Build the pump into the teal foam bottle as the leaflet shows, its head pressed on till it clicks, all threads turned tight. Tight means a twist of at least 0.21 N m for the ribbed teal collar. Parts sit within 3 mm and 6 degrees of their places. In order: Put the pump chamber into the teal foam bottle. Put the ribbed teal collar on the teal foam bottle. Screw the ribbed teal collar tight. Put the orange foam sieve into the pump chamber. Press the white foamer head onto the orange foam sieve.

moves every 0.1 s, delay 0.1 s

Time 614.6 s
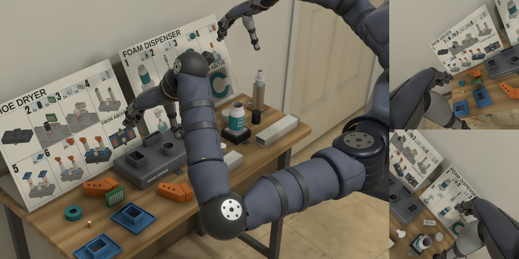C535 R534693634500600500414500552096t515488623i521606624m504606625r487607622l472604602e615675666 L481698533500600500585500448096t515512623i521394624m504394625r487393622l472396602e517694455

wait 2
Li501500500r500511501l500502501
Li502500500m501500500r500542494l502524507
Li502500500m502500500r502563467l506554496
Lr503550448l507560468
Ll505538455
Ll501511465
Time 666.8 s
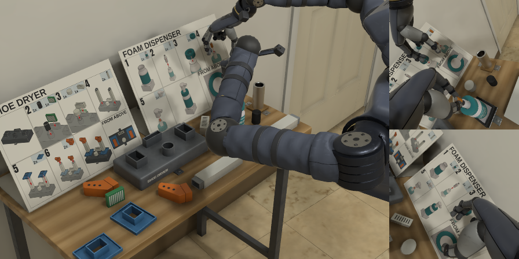C535 R523723676500600500403500526058t514510624i524583625m506583625r490540566l479539559e627674669 L536735639499600503521503402000t515463624i516442626m506455563r490457556l478458550e521709539

L500503499501500500500
R500500499 L500505497502500500500
R500500499 L500507497
L500507499
L500508500
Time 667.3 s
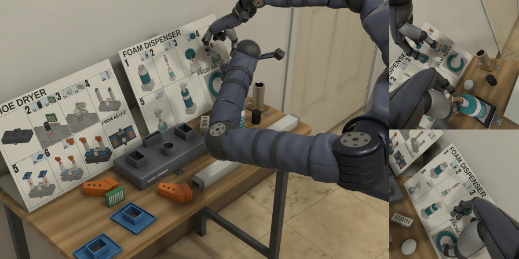C535 R523723675500600500403500526058t514510624i524583625m506583625r490540566l479539559e627674669 L536738638499600505521505402000t515463624i516442626m506455563r490457556l478458550e520712537

L500507500
Li502511496
L500501499
hold
hold
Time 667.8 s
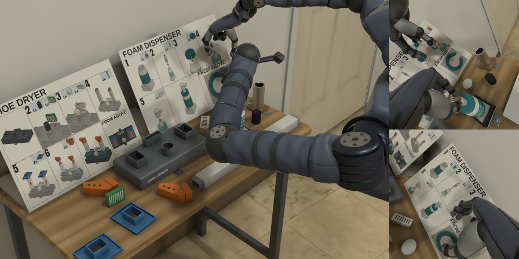C535 R523723675500600500403500526058t514510624i524583625m506583625r490540566l479539559e627674669 L536739638499600505521505402000t516464624i516442625m506455563r490457556l478458550e521713537

Lt501492497i501508497
Lt500497499i500503499
L500500500t500501500i500499500
L500499500t500502500i500498500
L500492500t500503500i500497500
L499485498t500504500i499496500
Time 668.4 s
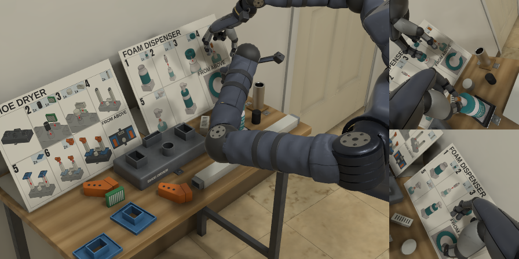C535 R523723675500600500403500526058t514510624i524583625m506583625r490540566l479539559e627674669 L536739638499600504521505402003t515466624i516441625m506455563r490457556l478458550e521712537

L490482489500498500500t500507500i499494500m500502503r500502503l500502504
R500500498t501505500i500496500m500496500 L479483478500497500500m500502505r500501503l501503504e486490480
R500502491500502500500t501506500i500495500m500495500 L471487469499496500500i500497500m500501508r500502506l500501504
R499504482501506500500i500495500m500495500 L467491464499495500500t500501500r500501503l500500502
R500507471501511500500t500504500i500495500m500495500 L466493462499495499500m500499504l500500502
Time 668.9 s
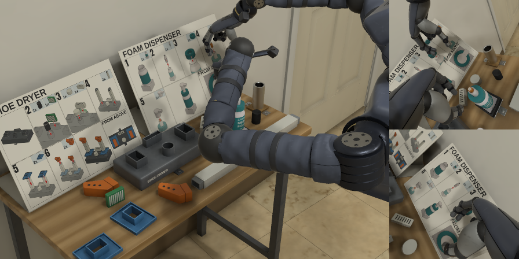C535 R523723673500600500404500529050t515515624i524579625m506579625r490540566l479539559e627673669 L526731628498600504526504404012t515473624i515434626m507457570r490459561l478460555e514709526

R500510460500514500500t500504500i500496500m500496500 L466493463499495499500m500500502r500500502
R500511453500516500500t500502500i500499500m500499500e485487492 L466494463499495499500m500500502r500500503l500500502
R500512451500517500500t500506499i500497499m500497499r500500498l500500499e478486489 L466494463498495500500m500500502r500500502
R500512451500518500500t500501500i500499500m500499500r499500500l501500500e473489487 L466493463498495500500r500500502l501500502
R500514451500518500500t500504500i500497500m500497500r500500499l500500499e468493484 L466492463499495499500
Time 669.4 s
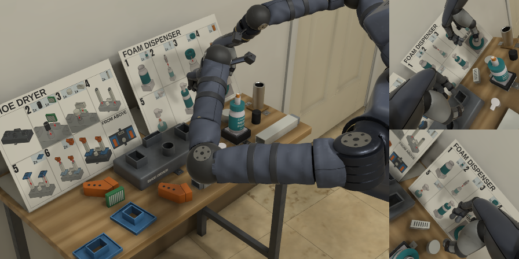C535 R524729650500600500416499554039t515521624i524574625m506574625r490540565l478539559e618667665 L508727608499600502535502406013t515473624i515434626m507457573r490459564l478460557e509708507

R500516453500518500500t500498501i500500501m500500501r500500501l500500501e464495481 L466493463499495499500
R499518457499518500500i500501500e463498479 L466494463499496500500r500501501l500500501
R500522462499518500500m500501500 L468494465499496500500
R500526467500517499500 L471494469499495499500l500501501
R500533472500515499500 L478495477
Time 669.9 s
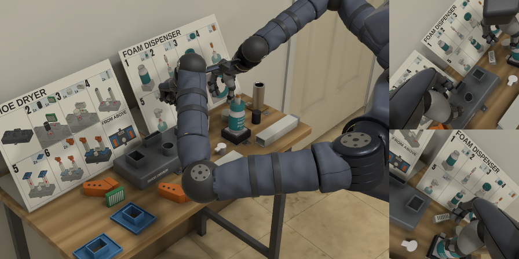C535 R524739627499600500438499579040t515519625i524574625m506574626r490540566l478539560e599668654 L490724588500600501543501410013t515473624i515434626m507457574r490460566l478460559e508706491

R500540477500513500500 L485497485499498500500
R500544485500511500500e475524485 L493499493
R500543491500509500500e481523488
R500534496500506500500e487518491
R501523499500504500500
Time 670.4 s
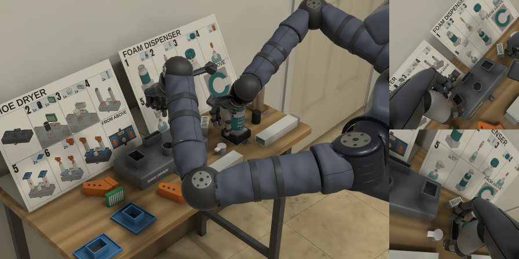C535 R524761618500600501457500590041t515519625i524575625m506574625r490540566l478539560e586680646 L484723582500600500546500411013t515473624i515434626m507457574r490460566l478461560e508706488

R501511500
hold
hold
R500508500499500500500
R499516500
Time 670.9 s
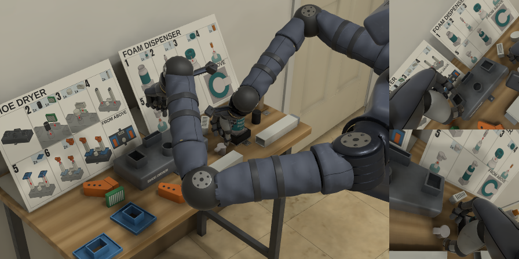C535 R524767617500600500459500591041t515519625i524575625m506574625r490540566l478539560e585683645 L485722582500600500546500411013t515473624i515434626m507457574r490460566l478461560e508706488

R500519500
R500515500e499515501
R501509500
hold
R500500500
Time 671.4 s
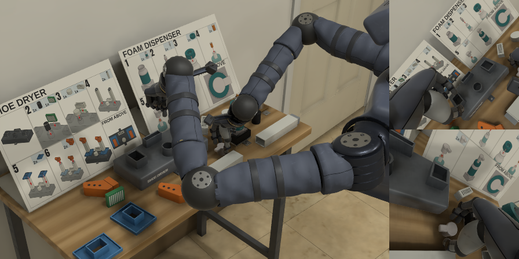C535 R524773617500600500459500591041t515519625i524575625m506574625r490540566l478539560e585688645 L485722582500600500546500411013t515473624i515434626m507457574r490460566l478461560e508706488

Rt500505500i500496500m500496500
Rt500506500i500495500m500495500
Rt500506500i500495500m500495500
Rt500505500i500495500m500495500
Rt500505500i500495500m500495500
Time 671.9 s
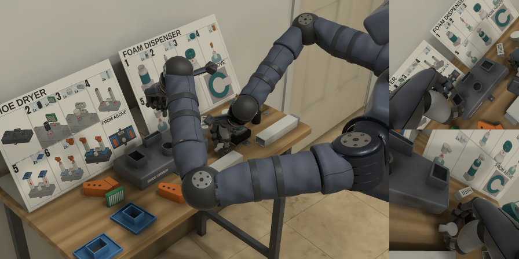C535 R524773617500600500459500591028t515526625i524569625m506568625r490540566l478539560e585688645 L485723582500600500546500411013t515473624i515434626m507457574r490460566l478461560e508706488

Rt500505500i500495500m500495500
Rt500500499i500495500m500499500
Rt500505499i499498500m500498499
Rt501514496i499496498m500494497r500500498l501501498
Rt502520495i499494498m500492497r500500497
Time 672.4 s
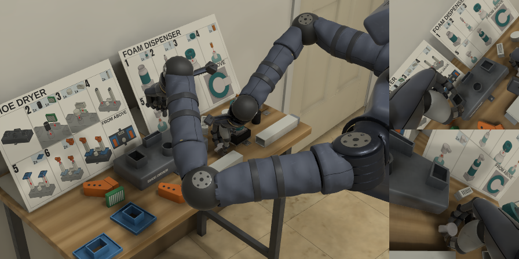C535 R524773617500600500459500591023t515528624i524565626m506565625r490540566l479539559e585688645 L485723582500600500546500411013t515473624i515434626m507457574r490460566l478461560e508706488

R500499500500499500500t501515496i499494498m500494498r500500497l501500497
R500493500500494500500i499493498m499493497r500500497l501500497
R500486500500488500500m499492497r500500497
R501482500500484501500t501514496i499492498r500500497l500500498
R501480501500482501500t501515495r500500497l500500498
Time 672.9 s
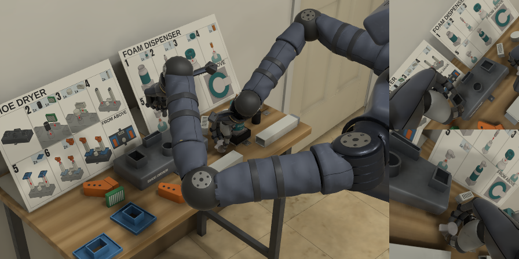C535 R524767617500600500442500582021t515529624i524565625m506565625r490540560l479540555e588684649 L485723582500600500546500411013t515473624i515434626m507457574r490460566l478461560e508706488

R501480500500482500500l500500498
R500480500500482500500t501516495m500492497r500501497l500501498e515482510
R500480500500482500500l500501498
R500480500500482500500
R500481500500482500500t501517495i498491497m500491497r499501499l500501499
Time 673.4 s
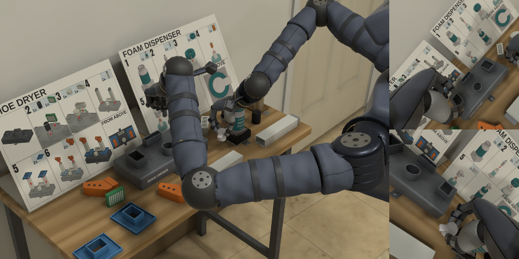C535 R524756617500600500418499557021t515529624i524565625m506565625r490541557l479541552e597676655 L485723582500600500546500411013t515473624i515434626m507457574r490460566l478461560e508706488

R501481501499482500500l500501499
R501481502499482500500r500501499
R501481503500482500500e519488509
R503483504500482500500e519488508
R504484505500482500500t501518495r499502499
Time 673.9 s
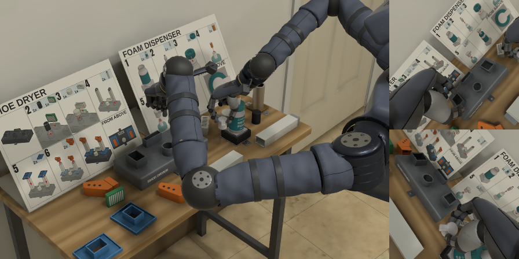C535 R524747619500600500405500530021t515529624i523565625m506565625r490542556l478542551e607670660 L485722582500600500546500411013t515473624i515434626m507457574r490460566l478461560e508706488

R503486505500482500500
R503489505500482500500
R503492505500482500500
R503493504500482500500
R502493504500482500500
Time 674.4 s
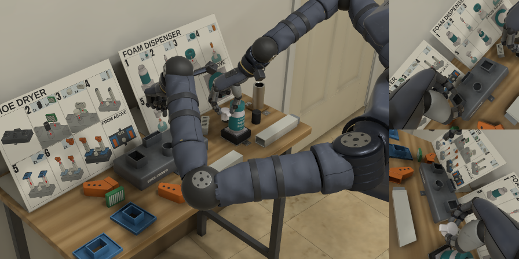C535 R526741621500600500400500493021t515529624i523565625m506565625r489543556l478542551e615669664 L485723582500600500546500411013t515473624i515434626m507457574r490460566l478461560e508706488

R502493504500482500500e509500504
R503494505500482500500e508502504
R503494505500481500500
R503495505500481500500
R503495505500482500500
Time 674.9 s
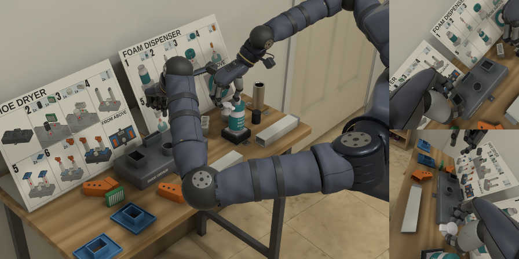C535 R527738624500600500407500462021t515529624i523565625m506565625r489543556l478542551e620672667 L485722582500600500546500411013t515473624i515434626m507457574r490460566l478461560e508706488

R503495506500482500500
R503495506500481500500
R504495505500481500500
R504495505500482500500
R504495506500482500500e496507500
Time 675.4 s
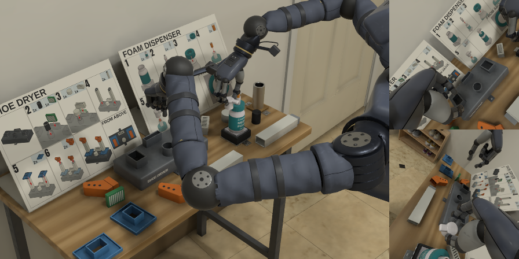C535 R529735627500600500428500431021t515529624i523565625m506565625r489543556l478542551e620680669 L485722582500600500546500411013t515473624i515434626m507457574r490460566l478461560e508706488

R504495506500482500500
R504495506500481500500
R504495506500481500500
R504496506500482500500
R504496507500482500500
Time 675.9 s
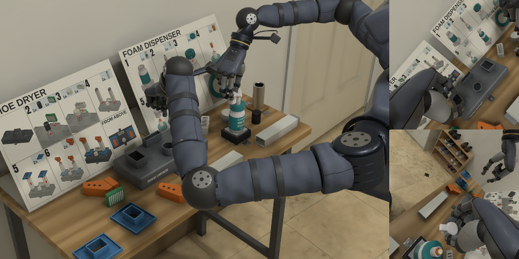C535 R531733630499600499453499412021t515529624i523565625m506565625r489543556l478542551e617683668 L485723582500600500546500411013t515473624i515434626m507457574r490460566l478461560e508706488

R504495507500482499500
R503495506500482499500t500518495i499492498e487498494
R504496506501482500500
R504495506501482500500
R504495506500482500500t501518494
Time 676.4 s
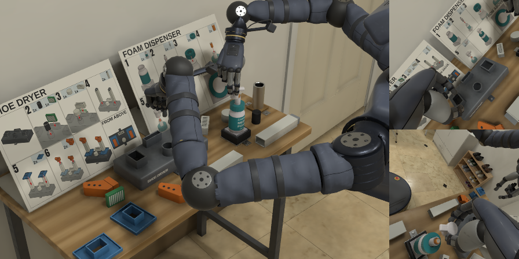C535 R533730634500600500485500401021t515529624i524565625m506565625r489543556l478542551e611684665 L484723582500600500546500411013t515473624i515434626m507457574r490460566l478461560e508706488

R504495507500482500500i499491497m500490496
R504495507500482500500t501519494
R504496506500482499500
R503497505501482499500e486496491
R503498504501483500500
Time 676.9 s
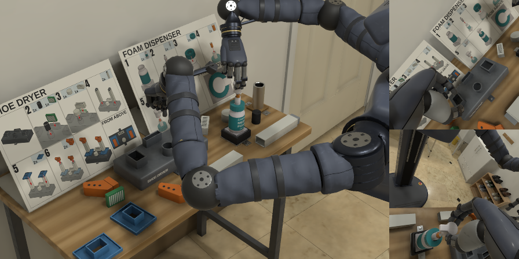C535 R535728637500600499519500402021t515529624i524565625m507565625r489543556l478542551e604684662 L485722582500600500546500411013t515473624i515434626m507457574r490460566l478461560e508706488

R503502504500487500500
R502507504500492500500
R501506503
hold
hold
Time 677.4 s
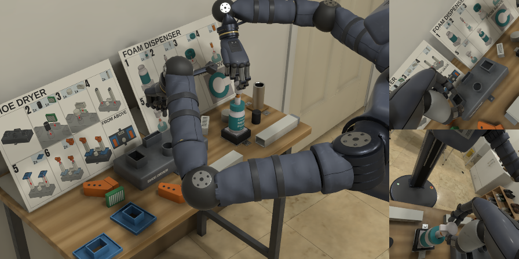C535 R536730639500600500532500405021t515529624i524565625m507565625r489543556l478542551e602685660 L485722582500600500546500411013t515473624i515434626m507457574r490460566l478461560e508706488

hold
R500504500
R500508501500501501500
R500509501
R500508500500500501500
R500507499
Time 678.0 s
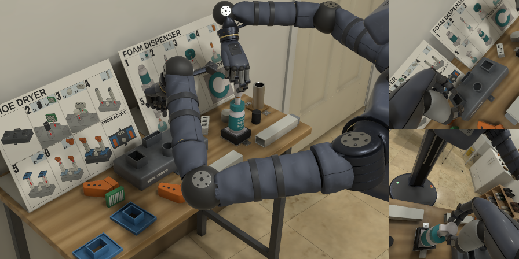C535 R536733639498600500532500405021t515529624i524565625m507565625r489543556l478542551e603687661 L485723582500600500546500411013t515473624i515434626m507457574r490460566l478461560e508706488

R500506500
hold
Rt502519494m499490496
hold
hold
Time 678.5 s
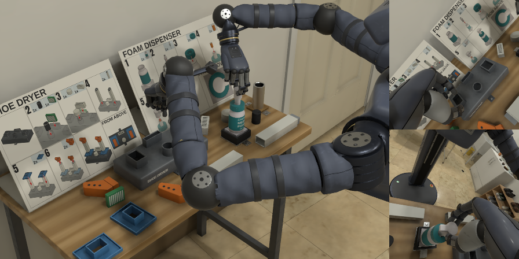C535 R536735639498600500532500405021t515529624i524565625m506565625r489543556l478542551e603687661 L485722582500600500546500411013t515473624i515434626m507457574r490460566l478461560e508706488

hold
R500503500t504528489i498487496m500486494
R500506500t504532487i498485495m500484493
R500508500t504533486i498484495m499483493
R500508500i497484495
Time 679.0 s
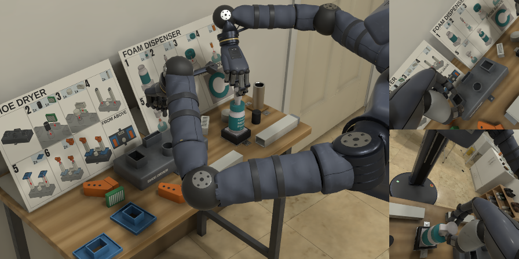C535 R536736639498600500532500405020t515530624i525565625m505565625r489543556l478542551e603688661 L485722582500600500546500411013t515473624i515434626m507457574r490460566l478461560e508706488

R500509500500500499500
R500510500
R500511500e498500499
R500511500e499501500 Le500499498
hold
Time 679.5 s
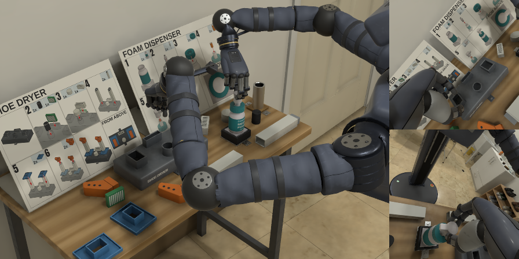C535 R536739639499600500532500405020t515530624i524565625m504564625r489543556l478542551e602689661 L485723582500600500546500411013t515473624i515434626m507457574r490460566l478461560e508706488

R500507500
hold
hold
R500501501
R500497501t503531487i498483494m501484493
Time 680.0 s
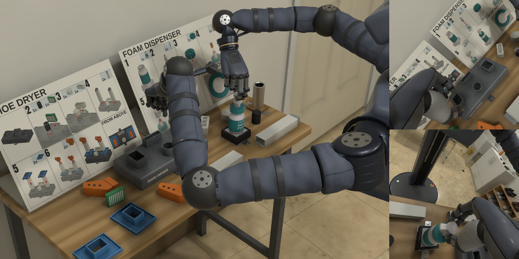C535 R536739639499600500532500405020t515530624i524565625m504564625r489543556l478542551e602689661 L485722582500600500546500411013t515473624i515434626m507457574r490460566l478461560e508705488

R500493500
R500491500
hold
R500497499
hold
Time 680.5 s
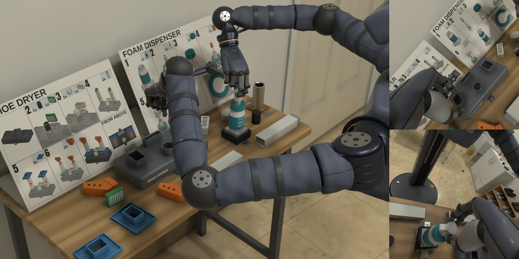C535 R536736639499600500532500405020t515530624i525565625m505565625r489543556l478542551e602688661 L485722582500600500546500411013t515473624i515434626m507457574r490460566l478461560e508705488

hold
hold
Rt501524491i497487496m500487495
R500500500500501500500t500509498i499496499m500496499
Rt500499500i500501500m500501500
Rt500498500i501502500m500502500
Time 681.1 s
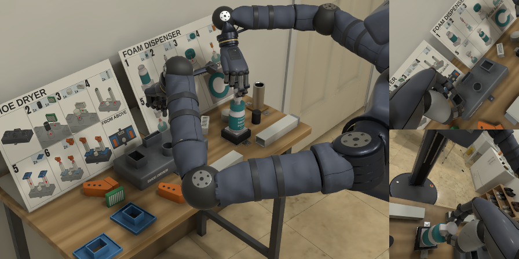C535 R536736639499600500531500405022t515529625i524566625m505566626r489543556l478542551e602688661 L485722582500600500546500411013t515473624i515434626m507457574r490460566l478461560e508705488

Rt500498500i500503500m500503500
R501498500t500497500i500504500m500504500
R501491500t500490500i500509500m500509500r500498504l501498502
R500482500500499500500t500491500i499507500m500507500l501497503
R500472500t500494500r500498507l500498505
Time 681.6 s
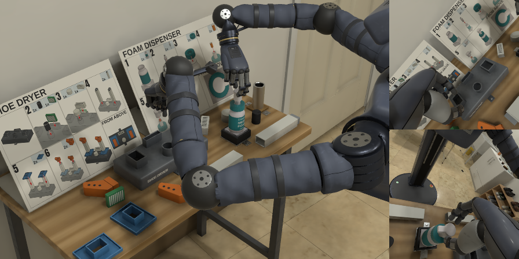C535 R536733639499600500532500405040t515520625i524574625m506575626r490541559l479540553e602686661 L485723582500600500546500411013t515473624i515434626m507457574r490460566l478461560e508705488

R500465499m501501500r500500504e497480496
R500468499r500500502l500500502e498482496
R500477500r500500502l501500502
R500489500
Rr500500502l501500502
